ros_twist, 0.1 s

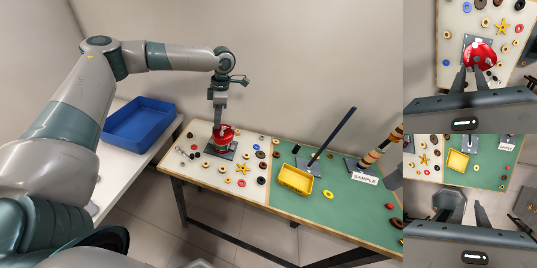R 435 -246 1048, 0 0 -100, 8 -100 0, 29. L 628 207 903, 0 0 -100, -92 -40 0, 26. Base. Camera 130 36 1319, 66 33 -68, 44 -90 0

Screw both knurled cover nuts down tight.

right_twist: {linear: {x: 0.000, y: 0.000, z: 0.000}, angular: {x: 0.00, y: 0.00, z: 0.00}}
right_gripper: {position: 0.029}
left_twist: {linear: {x: 0.006, y: -0.005, z: 0.000}, angular: {x: 0.01, y: 0.00, z: 2.11}}
left_gripper: {position: 0.026}
cmd_vel: {linear: {x: 0.000, y: 0.000}, angular: {z: 0.00}}
